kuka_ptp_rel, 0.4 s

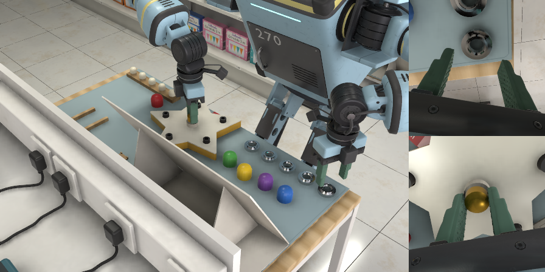R joints 131 21 -113 110 -81 68 -65, 428 -56 68, 0 2 -100, 50 87 1, 27. L joints 127 79 -110 131 85 -82 119, 363 356 64, 0 1 -100, -93 38 0, 54. Torso joints 416. Base. Camera 1117 694 809, -55 -56 -62, -71 71 -1

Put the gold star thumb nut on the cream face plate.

R: PTP_REL {A1 1.51, A2 -0.78, A3 -2.24, A4 -0.10, A5 1.22, A6 -2.28, A7 49.45}
R: GRIP(22.4)
L: PTP_REL {A1 -0.25, A2 -0.14, A3 -0.17, A4 -0.10, A5 -0.17, A6 0.21, A7 0.06}
SET_torso({t1 1.3})
